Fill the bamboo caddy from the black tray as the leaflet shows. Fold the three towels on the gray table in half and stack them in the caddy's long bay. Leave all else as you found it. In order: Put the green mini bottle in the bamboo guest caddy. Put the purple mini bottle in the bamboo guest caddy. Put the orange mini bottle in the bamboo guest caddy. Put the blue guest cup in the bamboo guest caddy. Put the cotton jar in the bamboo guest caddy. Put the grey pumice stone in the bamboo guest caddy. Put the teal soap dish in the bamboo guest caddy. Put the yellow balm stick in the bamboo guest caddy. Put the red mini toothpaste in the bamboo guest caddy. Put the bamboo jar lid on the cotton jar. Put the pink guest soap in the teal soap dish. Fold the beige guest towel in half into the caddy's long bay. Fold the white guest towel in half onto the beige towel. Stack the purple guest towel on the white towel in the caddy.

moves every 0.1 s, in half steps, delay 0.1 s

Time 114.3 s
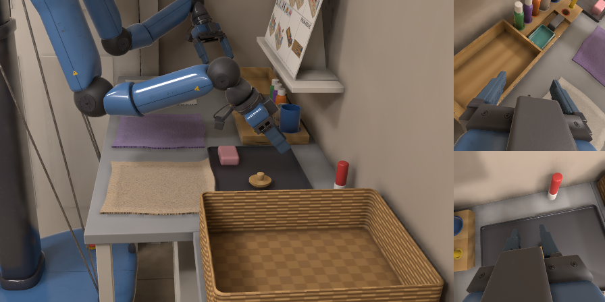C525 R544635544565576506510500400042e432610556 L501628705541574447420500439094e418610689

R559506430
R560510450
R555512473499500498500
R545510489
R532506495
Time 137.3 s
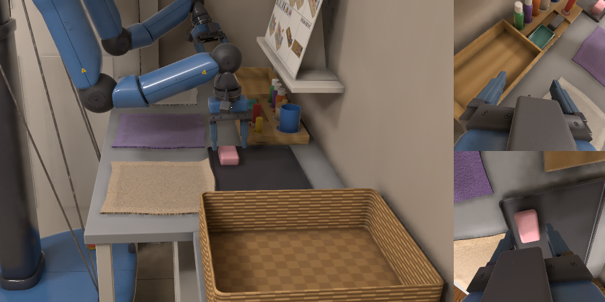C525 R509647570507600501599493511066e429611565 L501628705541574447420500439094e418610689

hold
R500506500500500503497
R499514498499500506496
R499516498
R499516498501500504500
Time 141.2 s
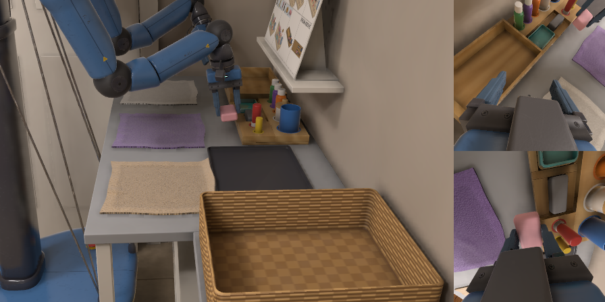C525 R509643627514599501599486510048e436606585 L501628705541574447420500439094e418610689

R510498598501498504500
R521498594501500507500
R536500587501502507500
R546504581500502510500
R547508567499500508500
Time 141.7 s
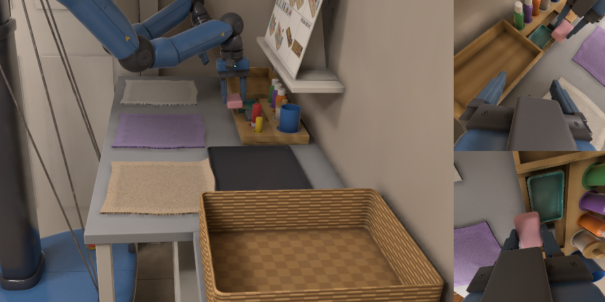C525 R517644652506600500599494510048e451590602 L501628705541574447420500439094e418610689

R543508552501500504500
R532510536503500503500
R522510521
R514508507
R506502501
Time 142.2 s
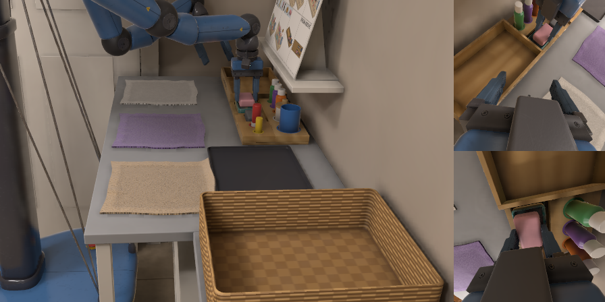C525 R524647661503600500599497510048e462573611 L501628705541574447420500439094e418610689

hold
hold
hold
R503502497
R506504498499502498500
R505506496
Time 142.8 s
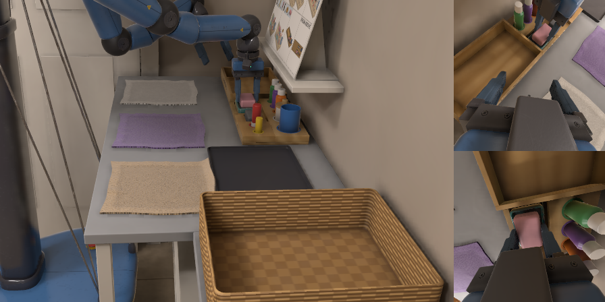C525 R525647661503600500599497510048e462572612 L501628705541574447420500439094e418610689

R502510499500500500500
R500510500
R500508500
hold
hold
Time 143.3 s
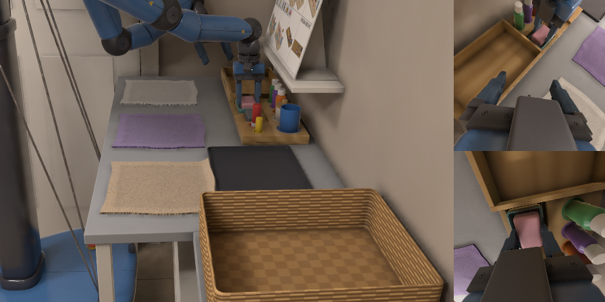C525 R525649661504600500599496510048e463570612 L501628705541574447420500439094e418610689

hold
R499506498500500500510
hold
hold
hold
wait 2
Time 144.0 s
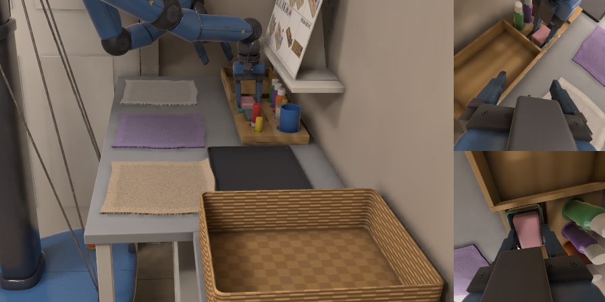C525 R525649661503600500599497509058e464570612 L501628705541574447420500439094e418610689

hold
hold
R498496501
R497490500
R499484498
R496482498499500498500 L497500497
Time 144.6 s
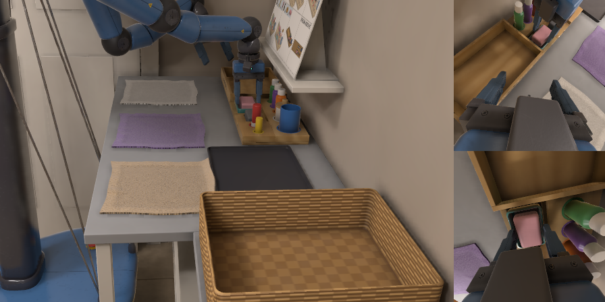C525 R525648661504600500599496510058e462572611 L501628705541574447420500439094e418610689

R484486493499500496500 L489502486506504501500
R470492486501500492500 L480504475511506501492
R457492476501500486500 L472506463516508500500
R448490465502500483500 L466510453518510500500
R444492458501500486497 L462510448520512502500
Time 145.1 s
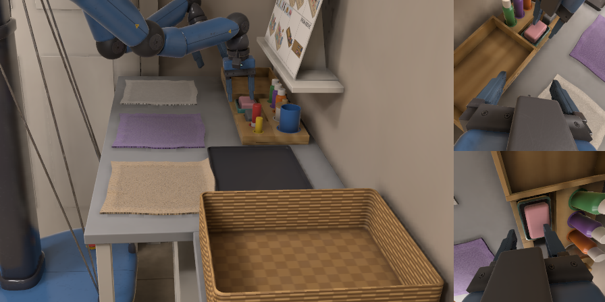C525 R516644656513599501599487509058e448592603 L496630697537580453417506445090e412612683

R446494441501500489500 L456512440524514501491
R451498421501500492500 L454516432527516501491
R455500410 L458516423525516502500
R456500409499500498500 L464514416523514502496
R456500409499500498500 L470516413520512502500
